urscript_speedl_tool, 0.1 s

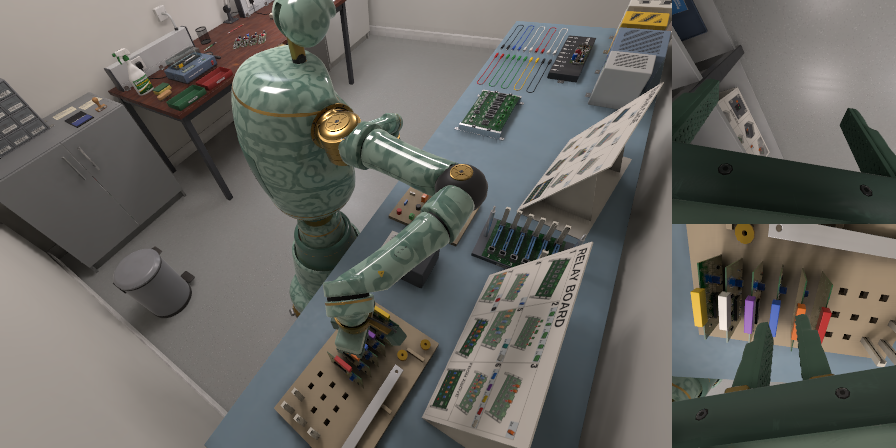R -53 705 257, 1 100 1, -30 1 -95, 22. L 96 991 1121, 0 100 0, -43 0 90, 110. Base. Camera 1697, -12 77 63, 99 15 0

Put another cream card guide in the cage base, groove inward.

speedl(in_tool([-0.158, 0.169, 0.042, -0.01, -0.04, 0.52]), a=5) # right
rq_move(204) # right
speedl(in_tool([0.000, 0.000, 0.000, 0.00, 0.00, 0.00]), a=5) # left
rq_move(0) # left
set_base([0.000, 0.000, 0.00])
